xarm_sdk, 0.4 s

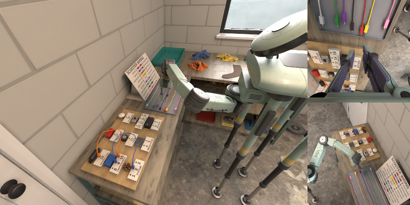R 676 6 147, 6 24 -97, -99 -11 -9, 20. Base. Camera 439 808 812, 28 -71 -64, -94 -33 -5
arm.set_servo_cartesian([675.8, 5.9, 147.0, -174.7, 13.5, -82.3])
arm.set_gripper_position(144)
base.move(0.0, 0.0, 0.0)

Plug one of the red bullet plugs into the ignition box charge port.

arm.set_servo_cartesian([678.7, -22.6, 87.0, -180.0, 19.6, -89.7])
base.move(0.0, 0.1, 0.0)
